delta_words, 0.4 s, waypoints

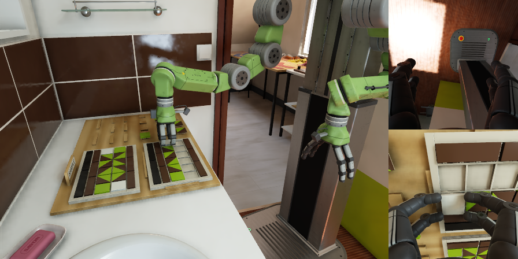R -114 429 833, -3 100 -6, 25 -5 -97, 34, tips 18 -25 130, 18 24 130, -18 24 130, -18 -25 130. L 429 450 699, 0 100 0, -41 0 91, 126, tips 18 74 147, 18 -74 147, -18 -74 147, -18 74 147. Base. Camera 456, -1 41 91, 100 2 0

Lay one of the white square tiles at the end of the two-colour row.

R down 3 tipaway 4 tipright 2 close 15t500504498i500494498m500494498r500507498 L right 0 B500500500
